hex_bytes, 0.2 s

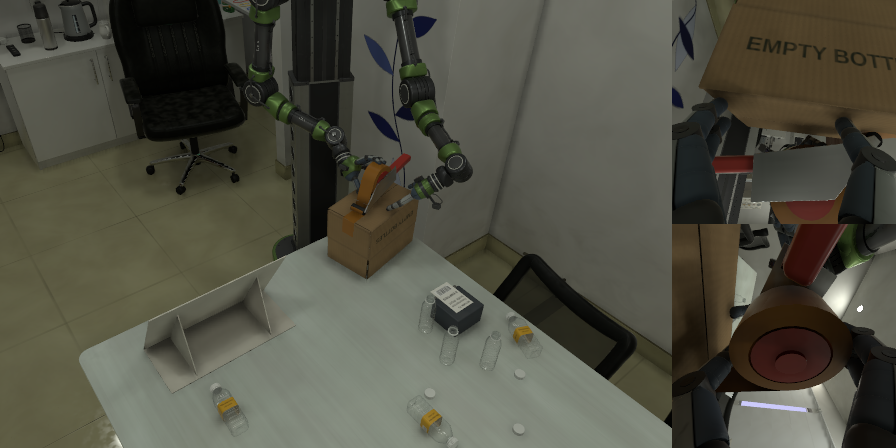R 156 1087 1610, 66 -9 -74, 24 -91 33, 98, tips 0 -53 145, 12 63 146, -12 62 146. L 253 1150 1593, -52 70 49, -64 6 -76, 118, tips 0 67 146, 12 -68 146, -12 -68 147. Base. Camera 2131, 1 62 78, 100 -2 0

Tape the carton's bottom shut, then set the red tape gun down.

96F8827D680A7E77CE5698008008008008008008008008008008008008008008000DE800800800800800800800800800800800800
